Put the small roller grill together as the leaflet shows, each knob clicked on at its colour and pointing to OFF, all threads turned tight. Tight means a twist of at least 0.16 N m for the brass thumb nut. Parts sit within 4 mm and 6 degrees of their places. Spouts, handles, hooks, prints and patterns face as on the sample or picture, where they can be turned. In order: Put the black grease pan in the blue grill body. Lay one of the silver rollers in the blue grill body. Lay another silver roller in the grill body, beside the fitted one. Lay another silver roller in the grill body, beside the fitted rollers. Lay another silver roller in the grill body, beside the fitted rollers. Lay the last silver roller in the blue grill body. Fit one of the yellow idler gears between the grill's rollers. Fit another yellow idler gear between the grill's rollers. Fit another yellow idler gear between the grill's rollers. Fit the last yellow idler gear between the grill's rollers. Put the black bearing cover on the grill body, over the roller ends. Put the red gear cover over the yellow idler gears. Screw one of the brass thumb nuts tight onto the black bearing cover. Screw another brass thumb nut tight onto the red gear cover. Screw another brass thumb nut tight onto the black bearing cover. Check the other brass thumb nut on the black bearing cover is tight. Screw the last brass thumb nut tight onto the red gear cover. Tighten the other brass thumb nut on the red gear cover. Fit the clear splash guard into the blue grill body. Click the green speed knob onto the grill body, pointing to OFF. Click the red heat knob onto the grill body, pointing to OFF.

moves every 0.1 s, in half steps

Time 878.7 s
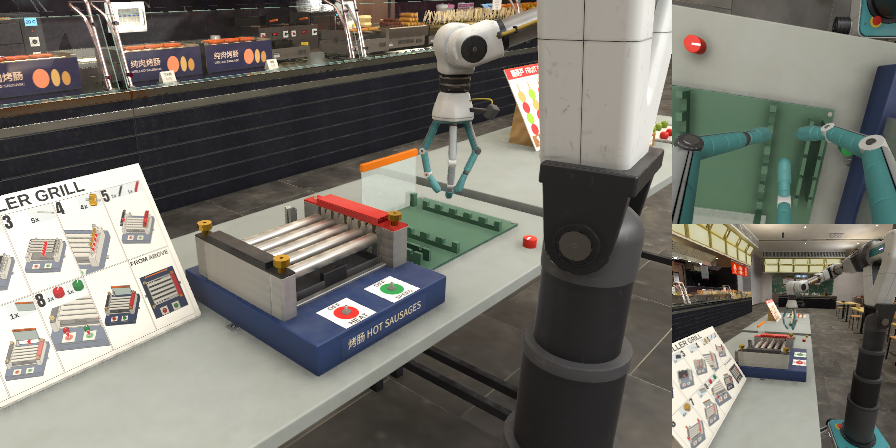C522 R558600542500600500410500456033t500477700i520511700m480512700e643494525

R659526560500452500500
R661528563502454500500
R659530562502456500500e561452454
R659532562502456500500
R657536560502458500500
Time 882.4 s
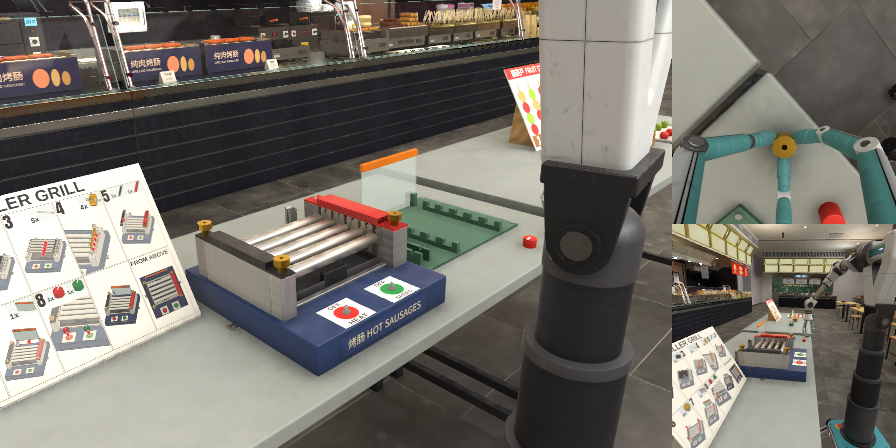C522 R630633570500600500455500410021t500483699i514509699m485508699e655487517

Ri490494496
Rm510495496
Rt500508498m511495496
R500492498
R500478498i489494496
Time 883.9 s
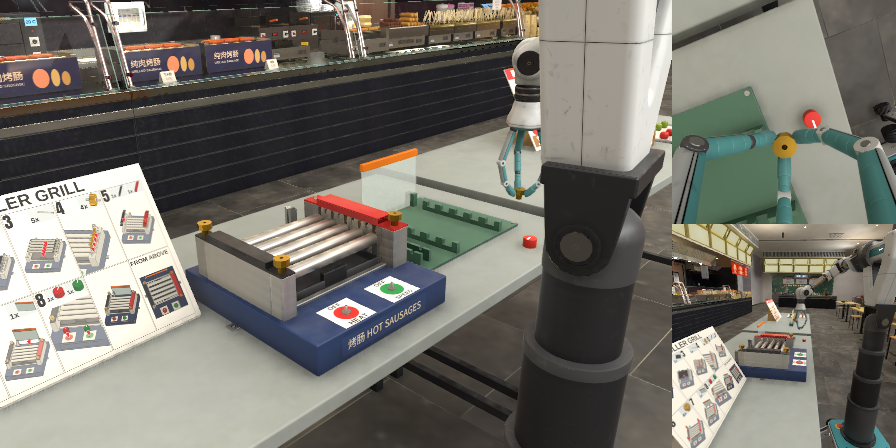C522 R596607564500600500495500400020t500484699i515509699m486508699e657483515

R335448463500436500500
R335450463500434500500
R334452463500432500500
R335454465500432500500
R334456463500432502500e400552549
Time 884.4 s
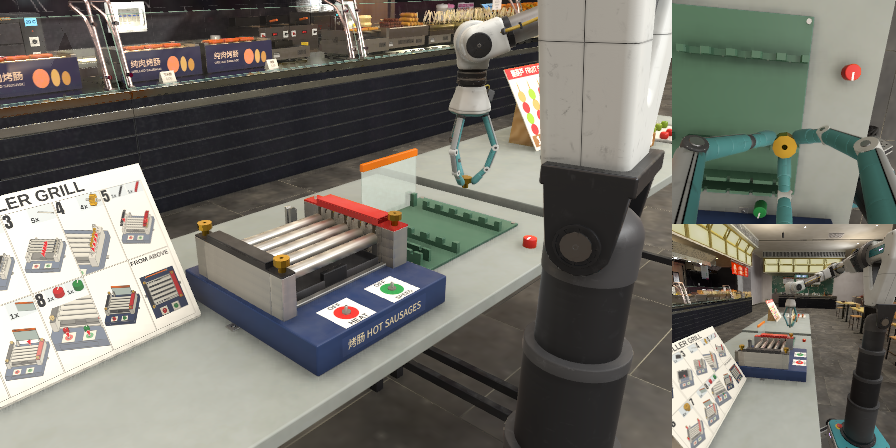C522 R564598557501600500539500408020t500484699i515509699m486508699e644493524

R334458463500432502500e390544548
R334458463500432502500e381542544
R334460463500434500500
R334462463500436500500
R334466463502438500500
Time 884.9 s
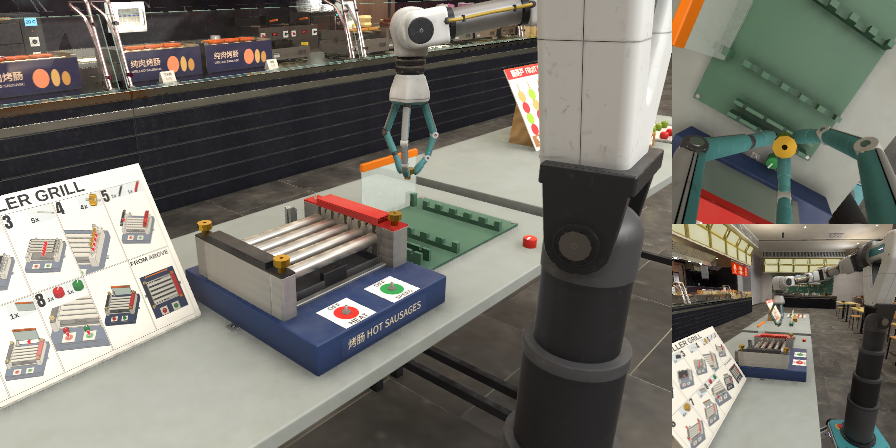C522 R532591551500600499575499434020t500484699i515509699m486508699e620503533

R332468461502440500500
R332476461502444502500
R332484461502448502500
R343500464502454500500
R361516467502460500500
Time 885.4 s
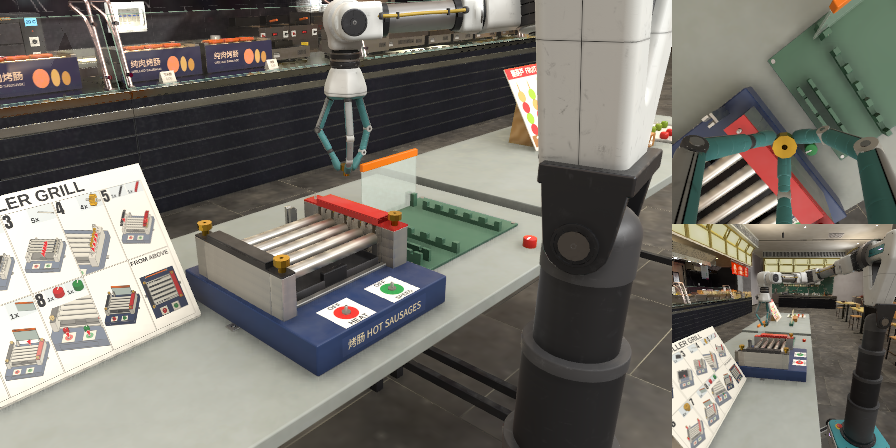C522 R499588545500600500594500466020t500484699i515509699m486508699e590509535

R400530476502470500500
R440536484500480502500e441518486
R473530490e471510492
hold
hold
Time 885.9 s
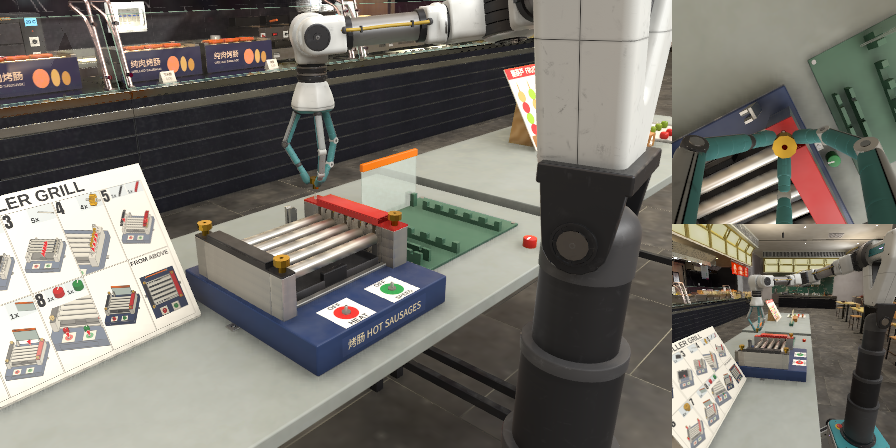C522 R486594542500600500598500480020t500484699i515509699m486508699e577512532

hold
hold
hold
R499504496500482498500
R499512494501466496500i485493494m513494495
R499520494501466496500
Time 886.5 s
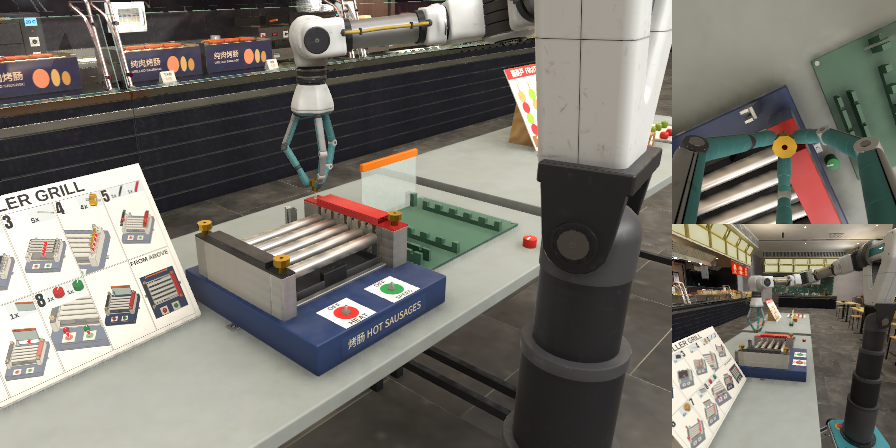C522 R485595542501600500599499487020t500484699i515509699m486509699e576512532

R499520494
R501516496
hold
hold
hold
hold
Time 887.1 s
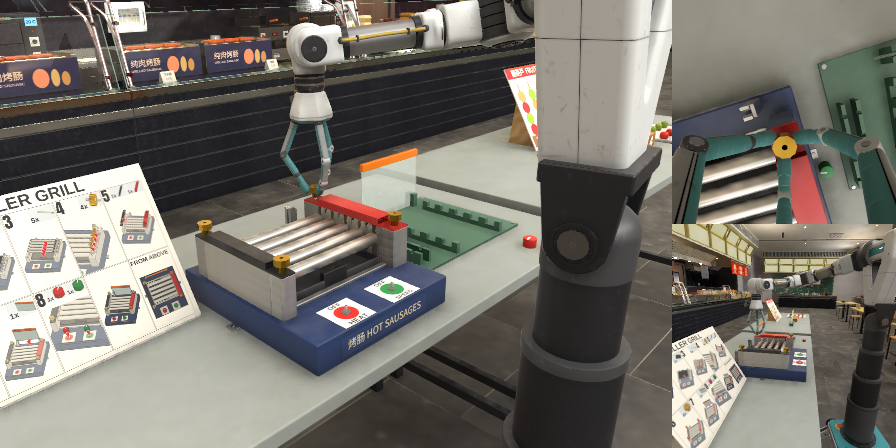C522 R485598541502600500600498496020t500484698i514509699m486509699e575513532

hold
R501498496500512500500t500510497i483490493m516492494
R500498498500532500500t500511497i482490493m517492494
R500498498500574500500
R500498498500614500500
R500498498500642500500e503516496
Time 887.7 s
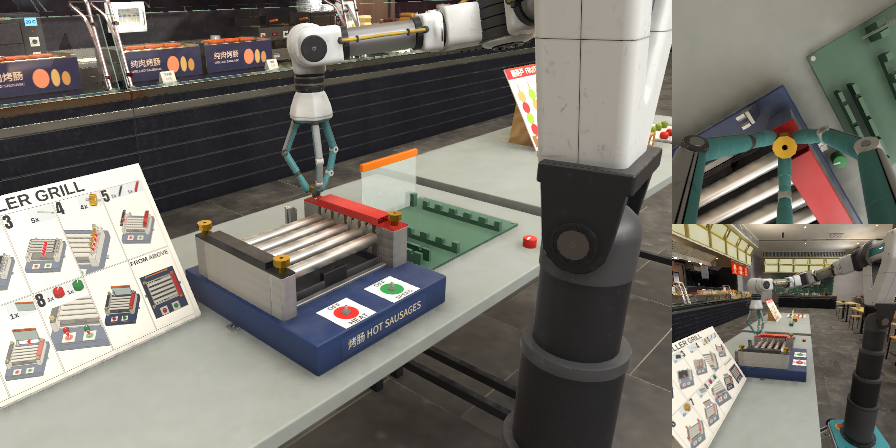C522 R485598541502600499594498466020t500484699i515508699m486509699e575514531

R500498498500656500500
R502498498500662500500
R502498498500664500500e505516497
R502498498500666500500
R502498498500666500500
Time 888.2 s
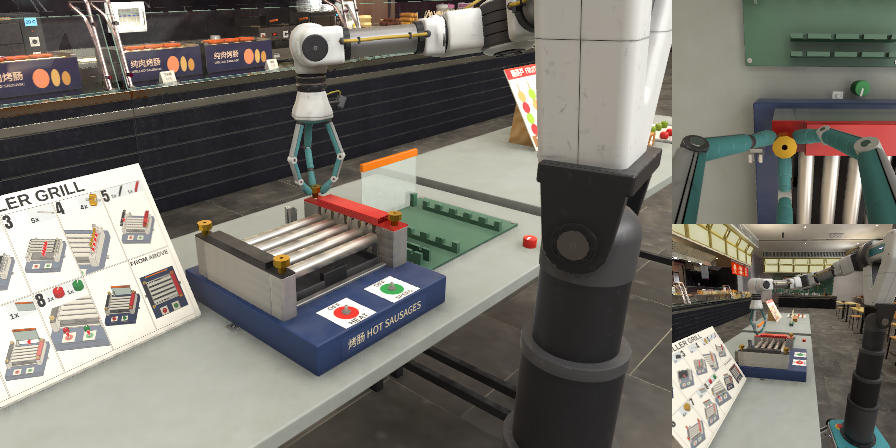C522 R485598542500600498516498401020t500484699i515508699m486509699e576517531

R502498498498666500500
R502498498498666500500
R502498498498666500500e505520495
R503498496500666500500
R503498496500666500500
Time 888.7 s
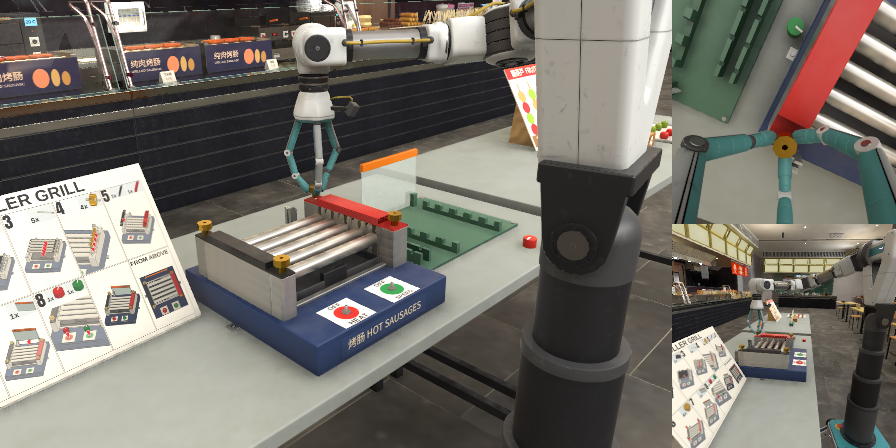C522 R485598542498600499419498441020t500484699i515508699m486509699e578521529

R503498496500666500500
R503498496500664500500e501524490
R503498496500664500500
R501498496500666500500t501511497i481491493m516490494
R501498494500666500500
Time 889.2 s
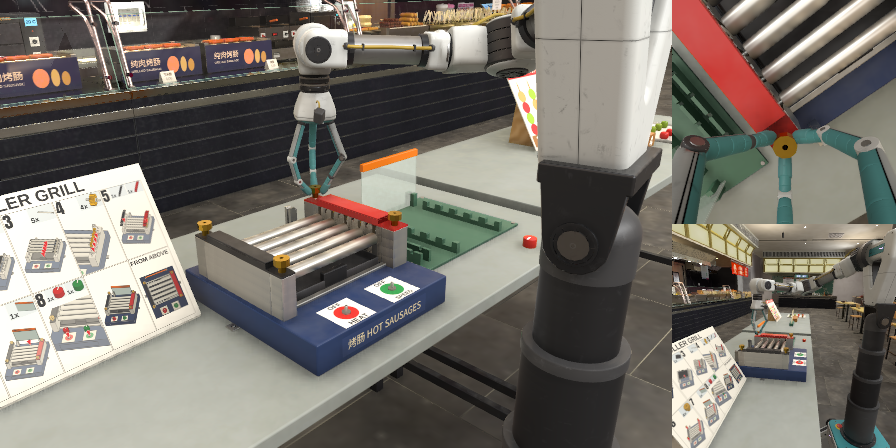C522 R486598542498600501411498546020t500484699i515509699m487509699e578527527

R501498496500666500500e492528485
R501498496500666500500
R501498496500666500500
R501498496500666500500
R499498496500666500500e487534478
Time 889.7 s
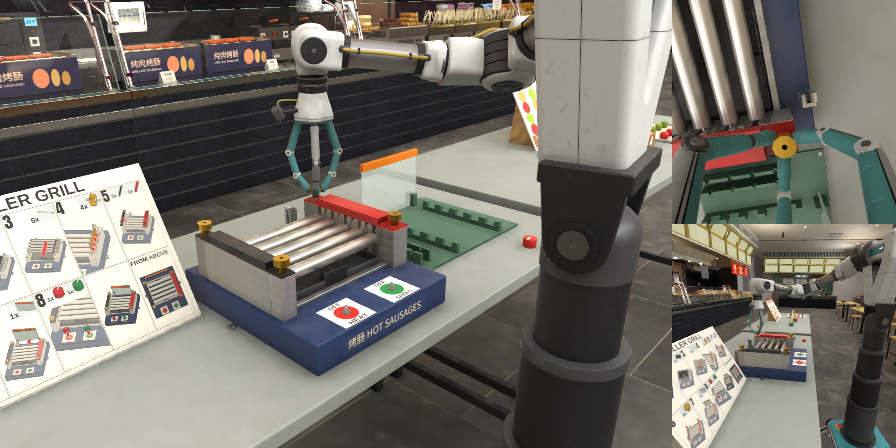C522 R486598541500600502501498600020t500484699i514509699m486508699e576533524

R499498496500666500500
R499498496500666500500
R499498496500658500500e481534475
R500498498500616500500
R501498496502568500500
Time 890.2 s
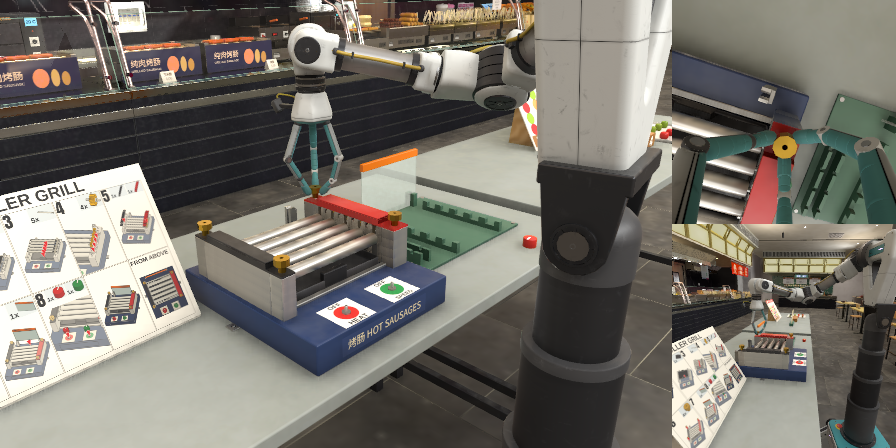C522 R485598541501600500587499549020t500484699i514509699m486508699e573539519

hold
hold
Rt501511497m516492494
hold
Rt501508498i486493495m512494496
R500498498500498498500t500503499i495498499m504498499
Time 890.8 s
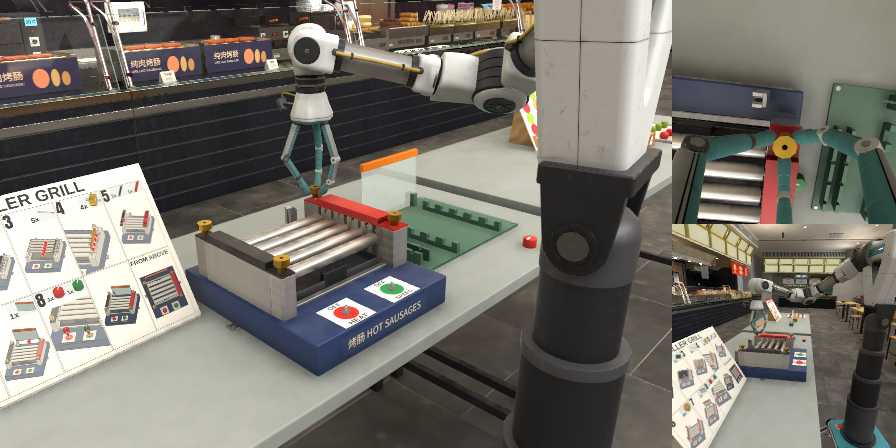C522 R485598541501600501593498537020t500484699i514509699m486509699e573540519

R500498498500494498500t500499500i501500500m499500500
R500498498500486500500t500499500i501501500
R501498496500472500500t500498500i501501500m499501500
R503498496500434500500t500498500i502501500m498501500
R503498496500392500500t500497500i503501500m498502500
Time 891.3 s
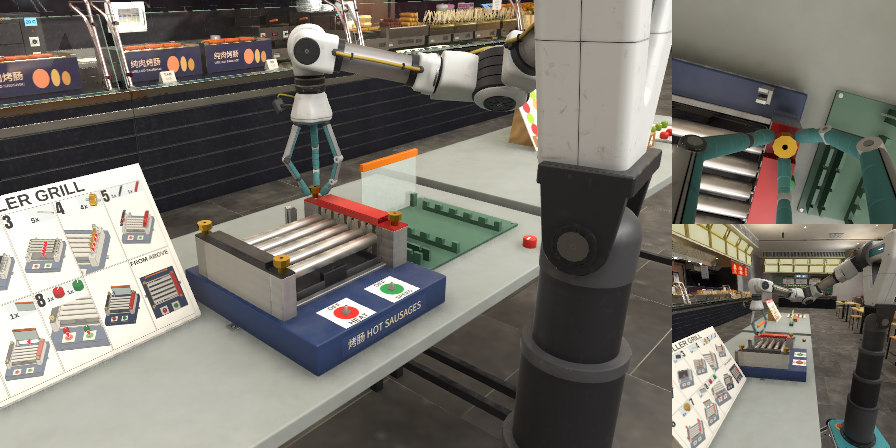C522 R486598541502600501583498556026t500481699i517511699m483510699e573539519

R500496498500360500500e517464527
R500496498500344500500i501500500
R500496498498338500500t500499500m499500500
R502496498498336500500t500499500m499500500
R502496498498334500500t500499500i501500500
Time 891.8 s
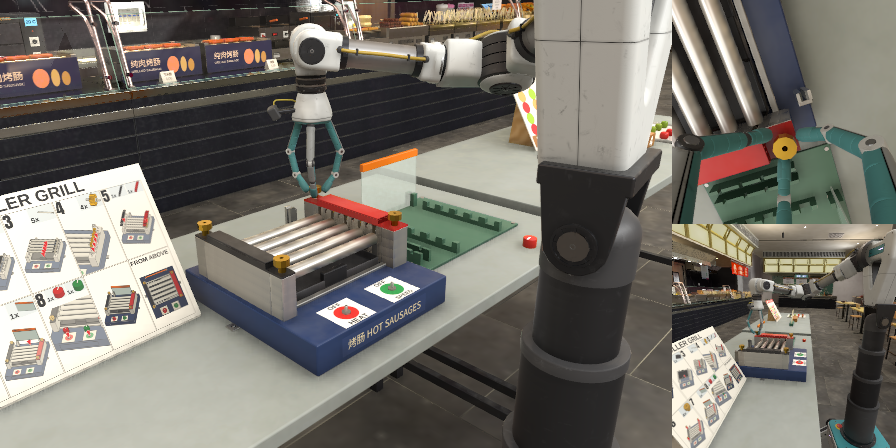C522 R485598541500600502494498600030t500478699i519511699m481511699e575533524

R502496498500334500500m499500500e513462522
R502496498500334500500t500499500
R500496498500334500500
R500496498498334500500
R500496498498334500500
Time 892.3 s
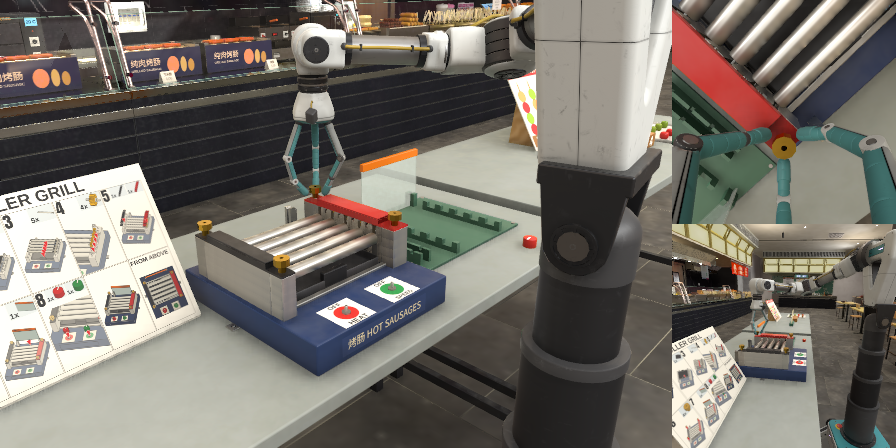C522 R485598541499600500408499539032t500477699i520511699m481511699e577526527

R500496498500334500500
R500496498500334500500e500468512
R500496498500334500500
R500496498500334500500
R501496496500334500500
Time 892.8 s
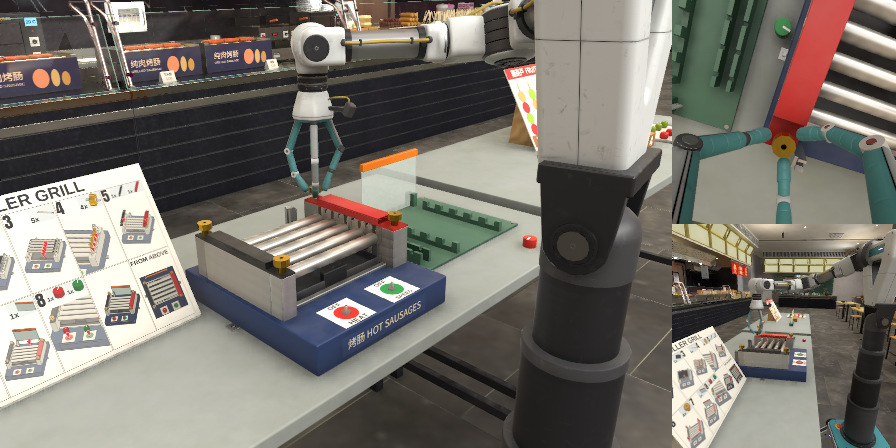C522 R485598542500600499424499435032t500477699i520511699m481511699e577521530

R501496496502334500500
R500496498502334500500
R500496498502334500500
R500496498502334500500e497476508
R503496496500334500500
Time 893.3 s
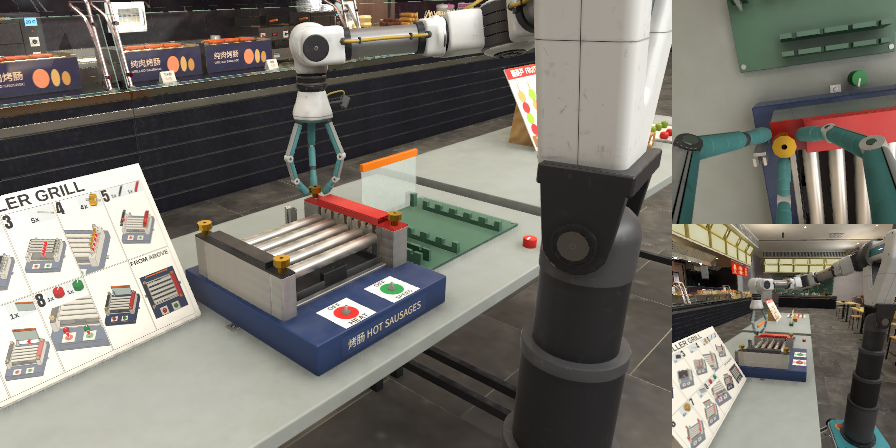C522 R485598542500600500524500403032t500477699i520511699m481511699e576517531

R503496496500336500500
R501496496500336500500
R501498496502334502500
R500496498502342502500
R500496498500382502500
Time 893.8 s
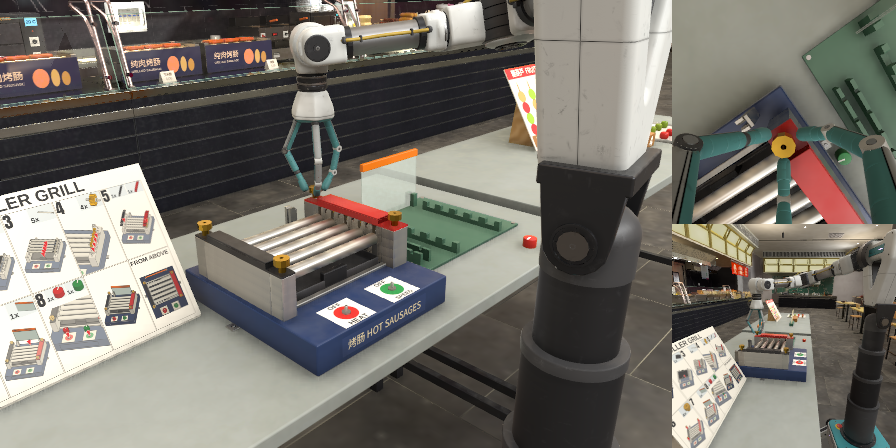C522 R486598542500600500597500476032t500477699i520511699m481511699e577514532

hold
R501498496500470500500
hold
hold
hold
R500496498500502500500t500502500i498499500m502499500
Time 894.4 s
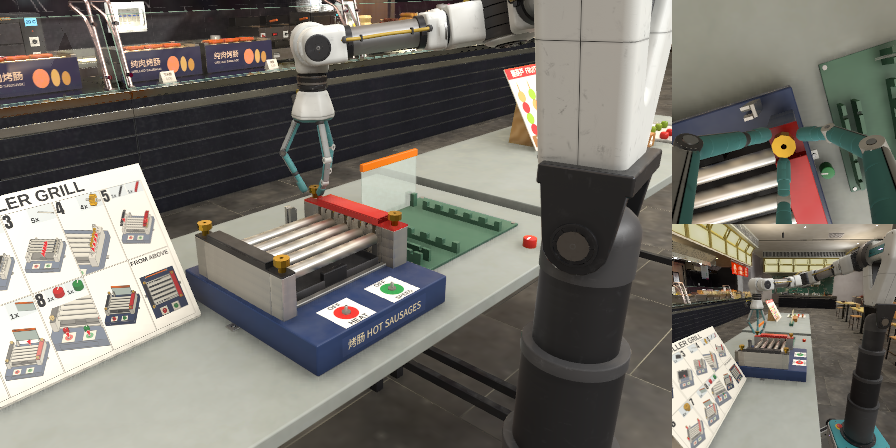C522 R486598541500600500600500496032t500477699i520511699m481511699e577513532

R500496498500508500500t500507500i496498500m504498500e498494502
R500496498500526500500t500509500
R501498496500550500500t500504500i496498500m504498500
R501498496500588500500t500499500i496498500m504498500
R503498496500622500500t500503499i497498499m503498499
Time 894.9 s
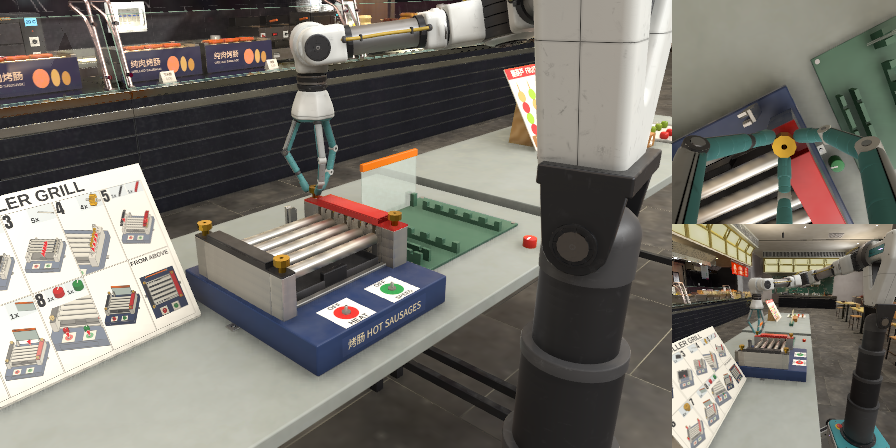C522 R485598542500600500597500474023t500482700i516509700m485509700e577513532

R501498496500648500500t500511497i489494496m510493496
R500498498500660500500t500518494i481490492m518488492
R500498498500666498500t500520493i478488491m521486491e499516494
R501496496500668498500
R501496496500668498500t500518494m520485491
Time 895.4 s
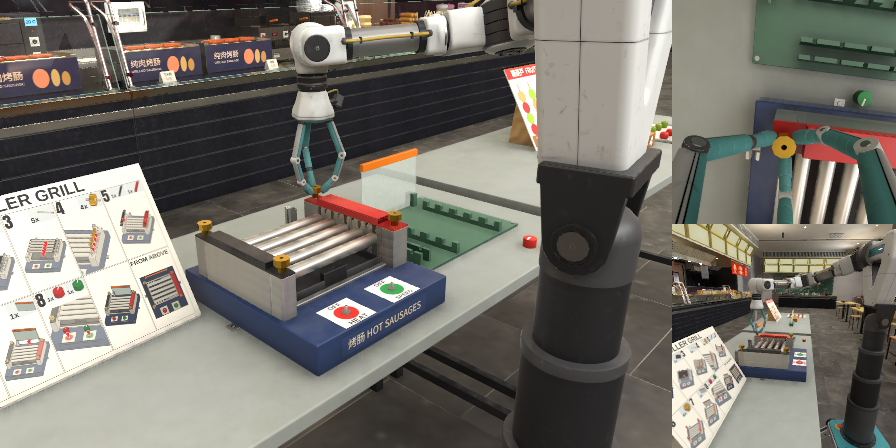C522 R486598542500600500527500404019t500485699i514508699m486509699e577517531

R501496496500668500500
R501496496500668500500m519485491
R501496496500668500500e501516494
R500496498500668500500
R500496498500668500500
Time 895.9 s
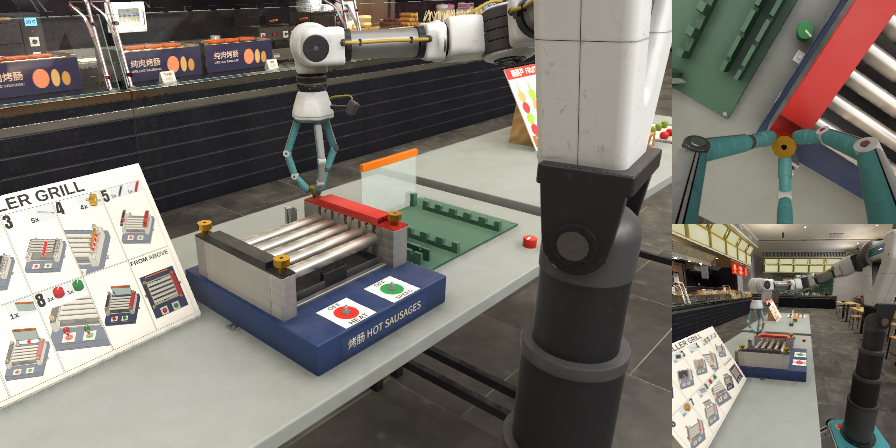C522 R486598542500600500425500434019t500485699i514508699m486509699e577520530

R500496498500668500500
R500496498500668500500
R500496498500668500500
R500496498500668500500i480487491m519484491
R500496498500668500500e498526488
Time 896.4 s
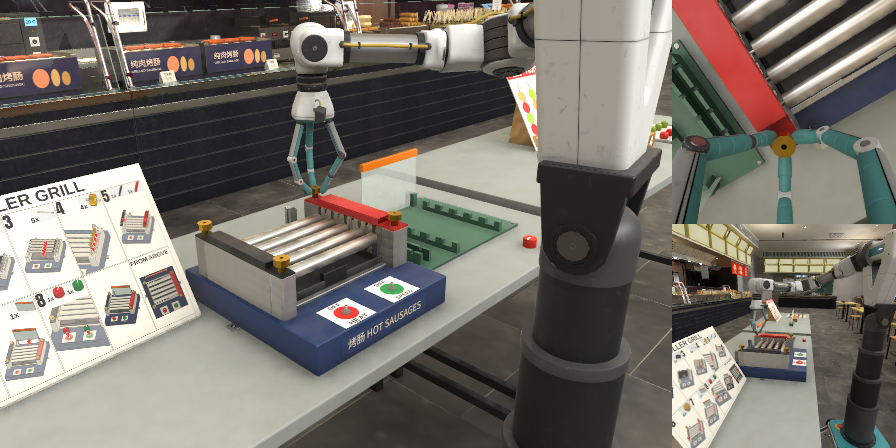C522 R485598542500600500408500539019t500484699i514508699m486509699e576526527

R500498498500668500500
R500496498500668500500
R503498496500668500500
R503496496500668500500e496530483
R503496496500668500500
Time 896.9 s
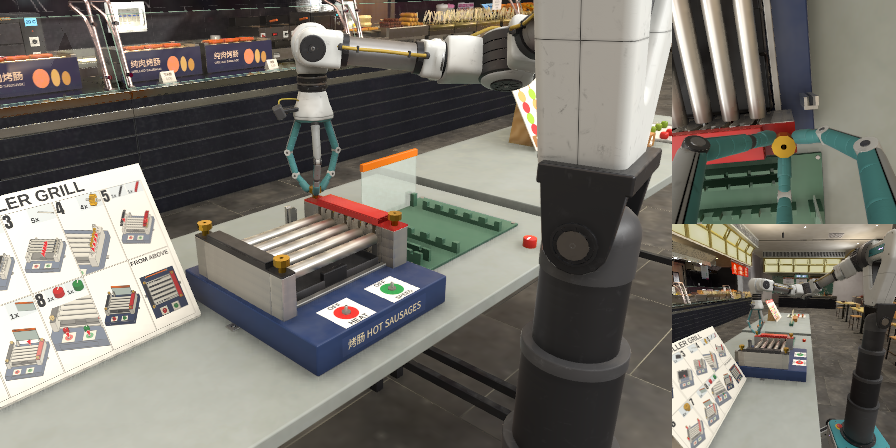C522 R485598542500600500495500600019t500484699i514508699m486509699e576532524

R501498496500668500500m518483491
R501496496500668500500e489534478
R501498496500668498500
R501496496500660498500
R501498496500618500500
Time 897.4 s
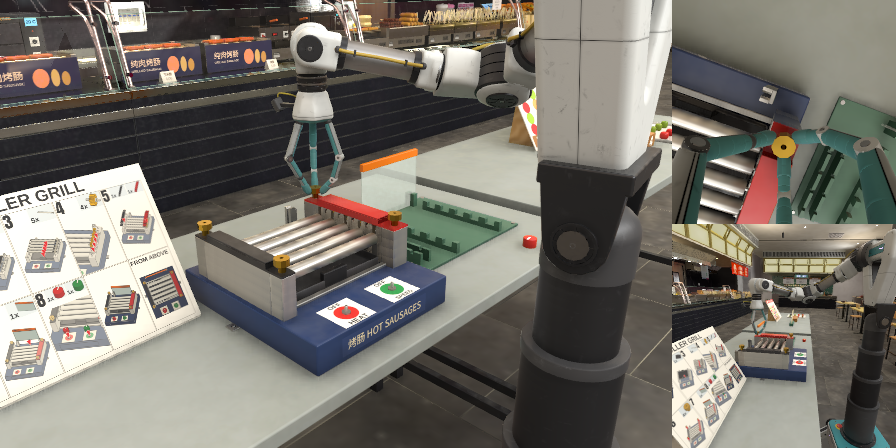C522 R485598542500600500587500549019t500484699i514508699m486508699e574539520

R503496496500570500500
hold
Ri481486492
hold
hold
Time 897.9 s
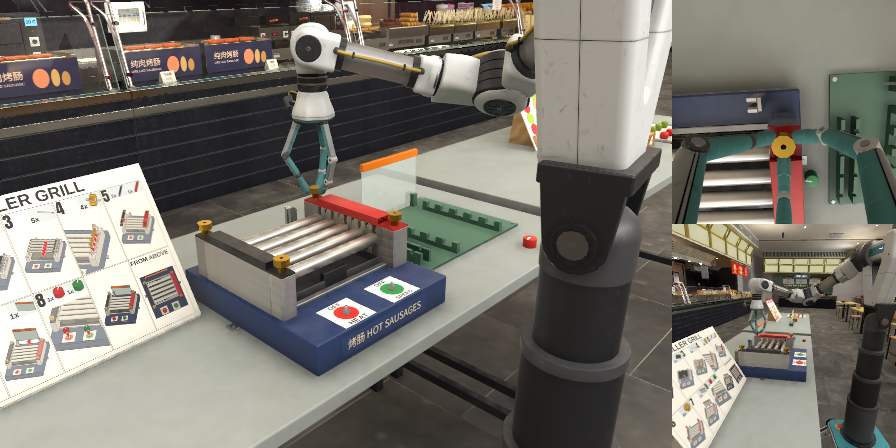C522 R486598542500600500598500520019t500484699i514508699m486508699e573541518

R501496496502496500500t500514495i486490494m514487494
R501496496502492500500t500505498i495497498m505496498
R501496496500476500500t500499500i500501500m499500500
R501496496500454500500t500499500i501501500m499501500e504482513
R501498496500414500500t500499500i501501500m498501500
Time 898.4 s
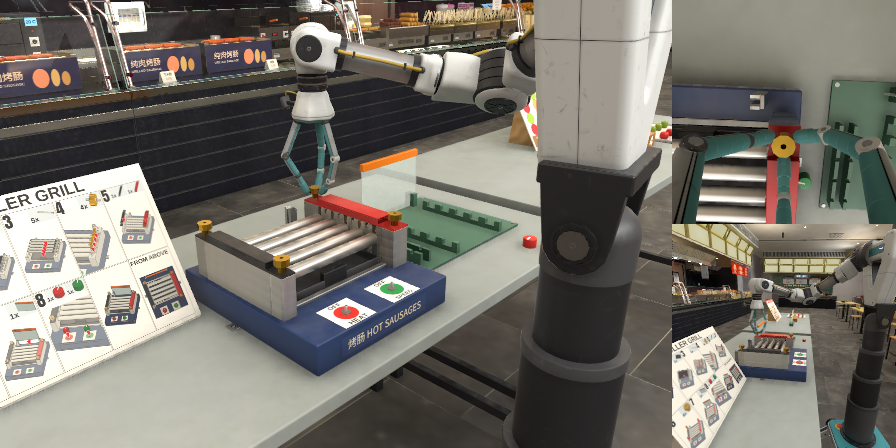C522 R486598542500600500594500535024t500482699i516510699m484509699e573540519

R501498496500378500500t500498500i502500500m498501500
R500498498500352500500t500497500i503500500m497502500
R500496498500340500500t500497500m498501500e510460528
R500496498500336500500m499501500
R502496498500334500500i501501500m499501500
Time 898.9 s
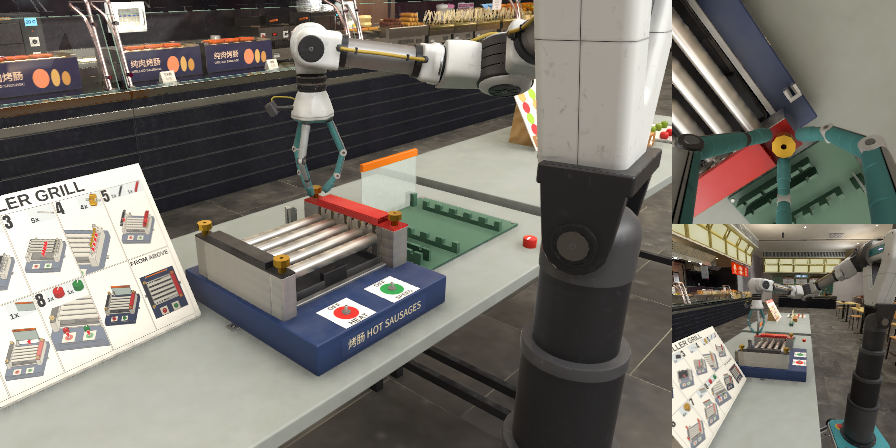C522 R485598542500600500523500597030t500478699i519510699m482511699e575534523

R503496496500334500500
R502498498500332500500
R500496498500332502500e505464519
R500498498500332500500
R500496498500332500500
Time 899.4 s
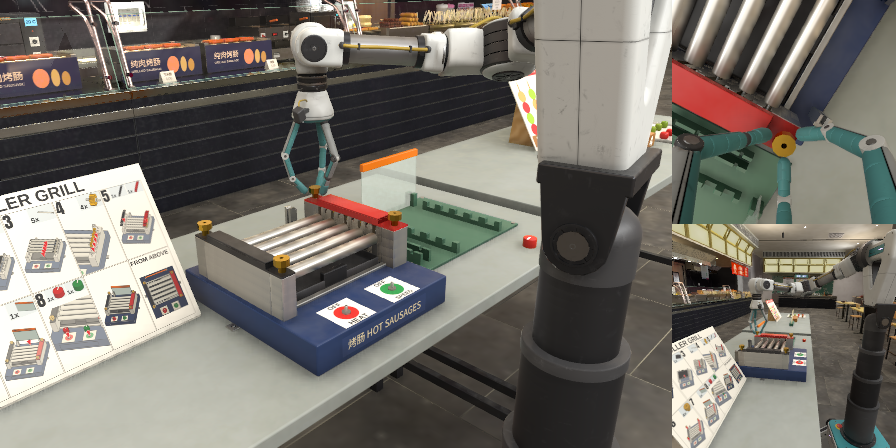C522 R486598542500600500422500563031t500478699i519511699m481511699e576527527

R501498496500332500500
R501496496500332500500
R501498496500332500500
R500496498500332500500e500470512
R500498498500332500500
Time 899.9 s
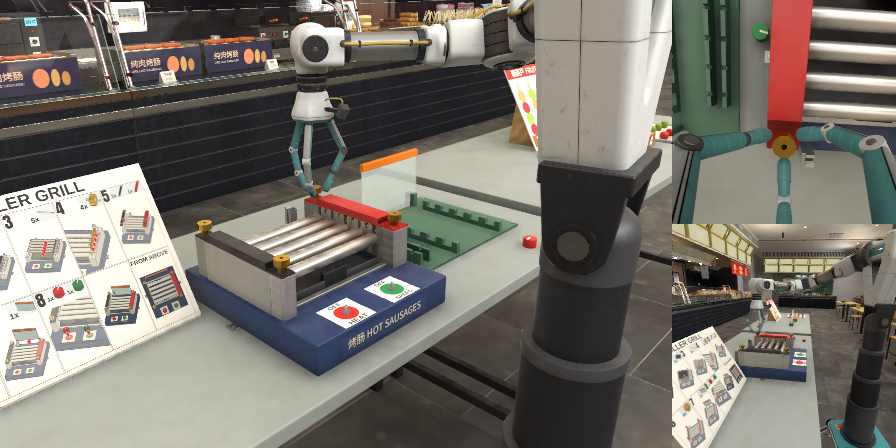C522 R486598542500600500410500457031t500478699i519511699m481511699e577522529

R500496498500334500500
R501498496500334500500
R501496496500332500500
R501498496500332500500
R500496498500332500500e499478506
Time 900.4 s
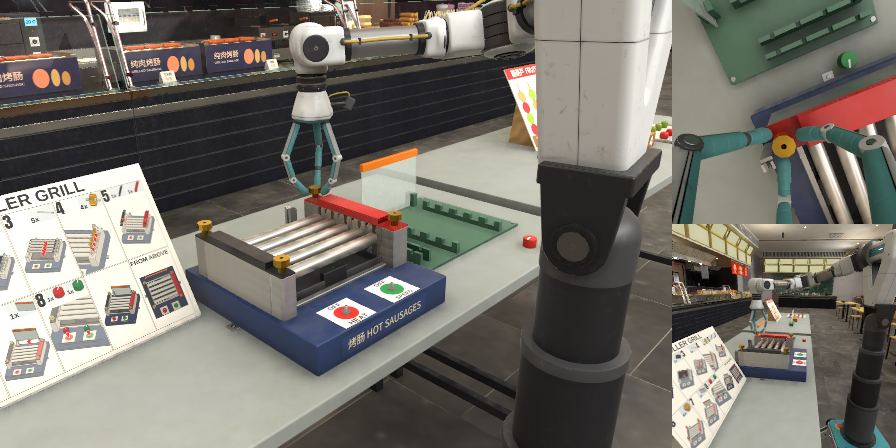C522 R485598541500600500499500400031t500478699i519511699m481511699e576518531

R502496498500332500500
R502496498500332500500
R500496498500332502500
R501498496500332502500e501480506
R501498496500340502500
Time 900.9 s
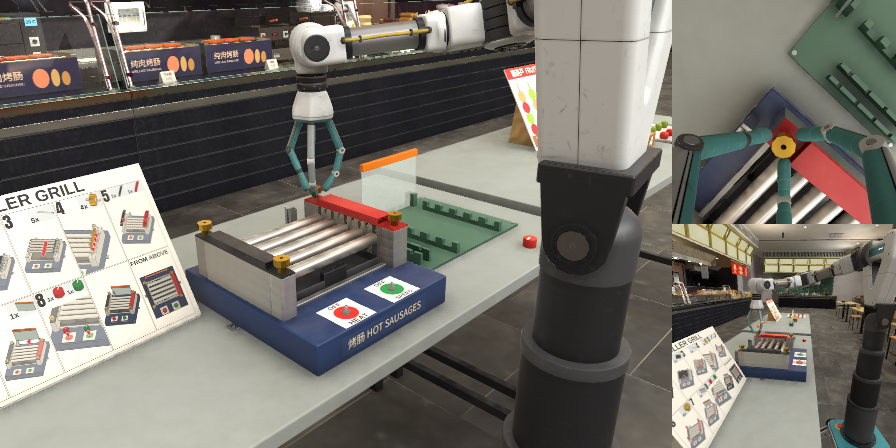C522 R486598542500600500589500455031t500478699i519511699m481511699e576514532

R501496496502382500500
R501496496502430500500
hold
hold
hold
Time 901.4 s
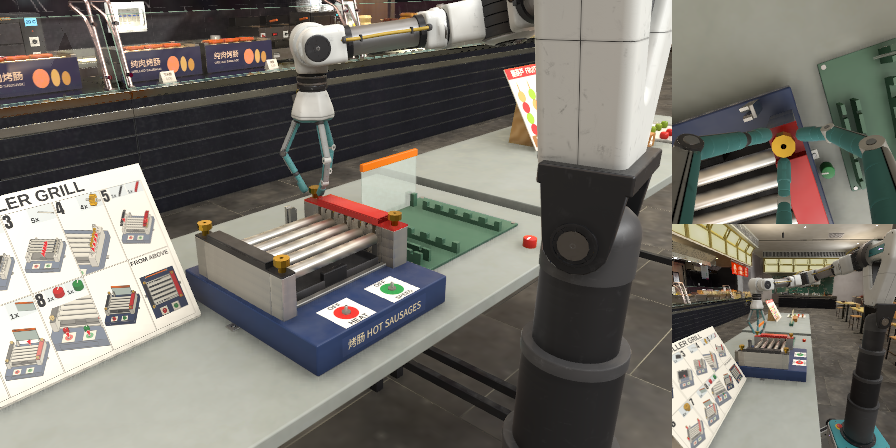C522 R486598542500600500600500495031t500478699i519511699m481511699e576512532

hold
R501498496500504500500t500502500i498499500m502499500
R501498496500508500500t500504500i496498500m504498500
R500498498500524500500t500504500
R500498498500546500500t500504500i496498500m504498500
R500498498500584500500t500499500i496498500m504498500
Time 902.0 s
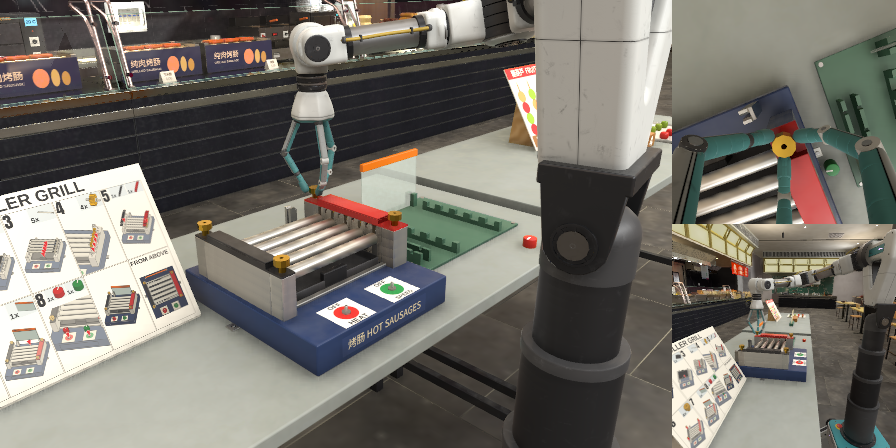C522 R485598542500600500599500485024t500481700i516509699m484510699e576513532

R503498496500620500500t500499500i500500501m504497500
R503498496500646500500t500506498i493496497m507495497e503514496
R501498496500660500500t500514496i485492494m514490494
R498498498500666500500t500518494i478489491m520487491
R498496498500668500500t500518494i478489491m521486490
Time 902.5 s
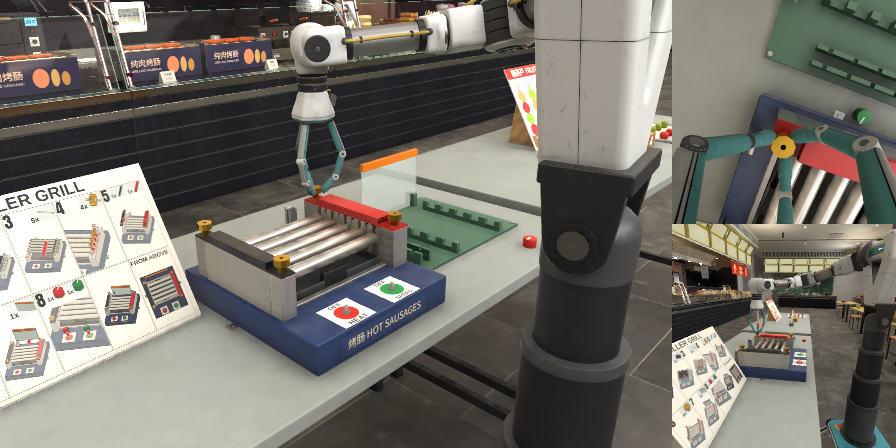C522 R486598542500600500548500412020t500484699i515507699m487510699e577516531

R501496496500668500500t500516494e499518494
R501496496500668500500i478490491
R501496496500668500500m520485491
R500496498500668500500
R500496498500668500500e499520494
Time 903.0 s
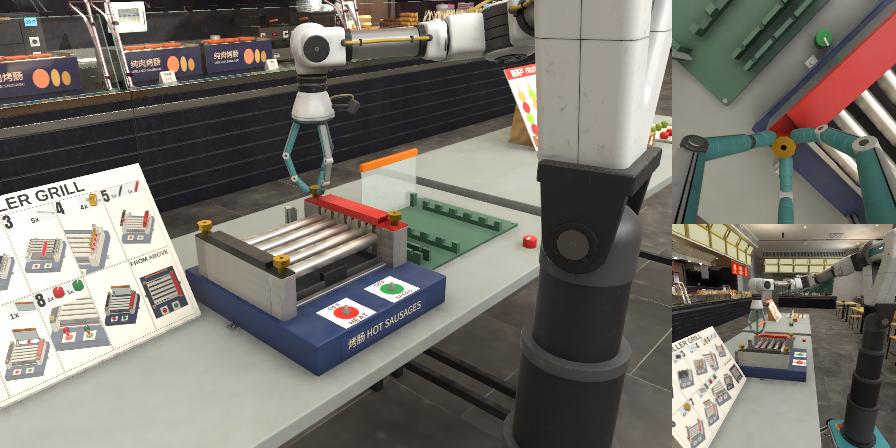C522 R486598541500600500442500419019t500484698i515506699m487510699e577520530

R500496498500668500500i477491491m520484491
R500496498500668500500
R500496498500668500500
R500496498500668500500
R500496498500668500500e497524490
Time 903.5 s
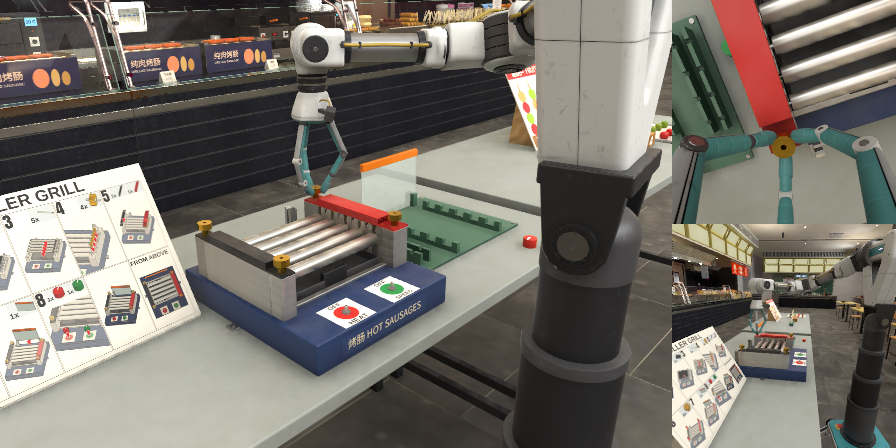C522 R485598541500600500401500517019t500484698i514507699m487510699e577525528

R502496498500668500500i476492491
R502496498500668500500
R502496498500668500500
R502496498500668500500e494528485
R502496498500668500500
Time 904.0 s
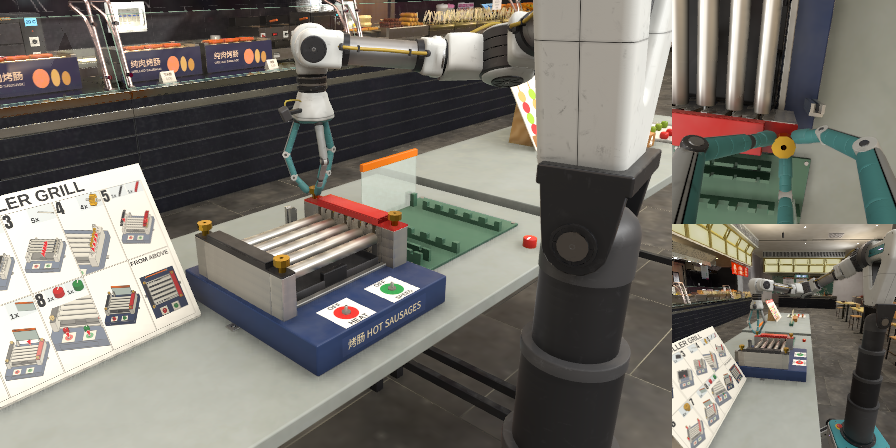C522 R485598541500600500472500596019t500484698i514507699m487510699e576530525

R502496498500668500500
R503496496500668500500
R503498496500668500500e489534478
R503496496500668500500
R503496496500660500500
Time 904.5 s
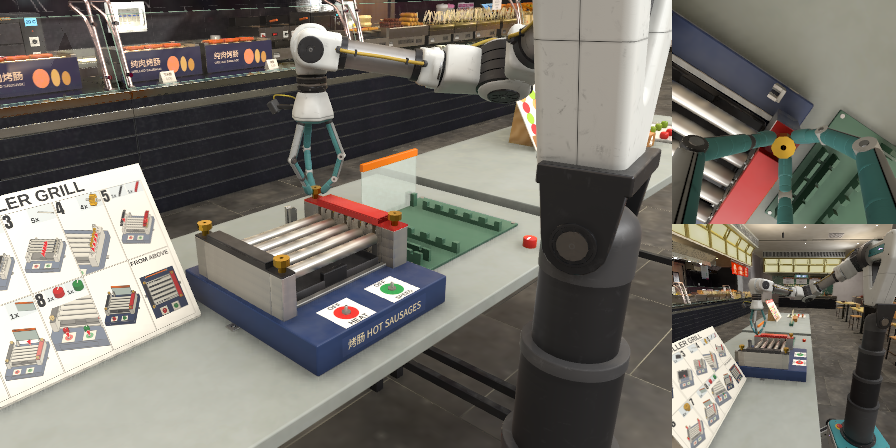C522 R485598542500600500574500567019t500484698i514507699m486509699e575537521

R503496496500618500500
R503496494500570500500
Rt500516495i477493491m521486491
hold
R501496494
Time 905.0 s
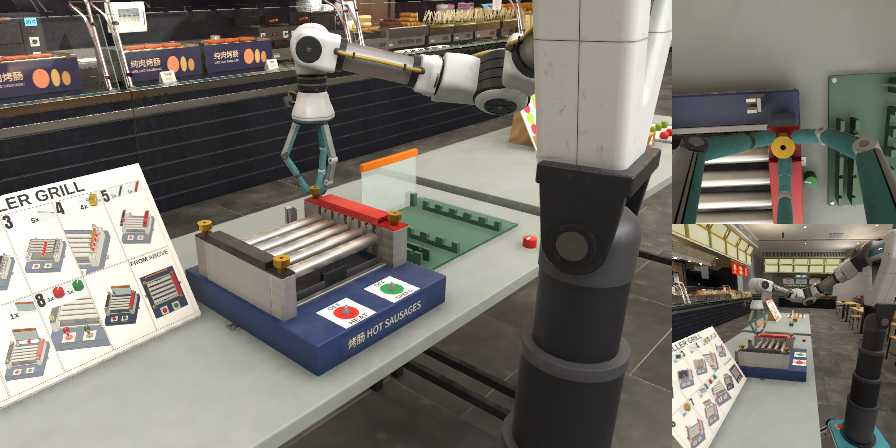C522 R486598542500600500598500521019t500484698i514507699m486509699e574541519

hold
Rt500512496i482495494m516489493
R501496494500496500500t500504499i494498498m506496498
R501496494500490500500t500499500i501500500m499500500
R501496494500472500500t500499500i501501500m499501500
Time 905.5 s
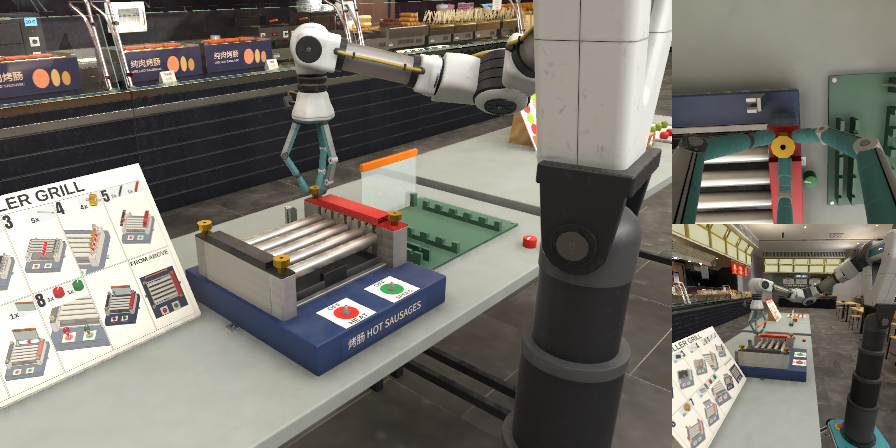C522 R486598542500600500597500522022t500482699i515508699m485510699e574541519

R501498496500450500500t500498500i501501500m498501500
R501498496500412500500t500498500i501501500m498501500e507472519
R501498496500378500500t500498500i502501500m498501500
R500496498500352500500
R500496498500340500500i502502500m498501500
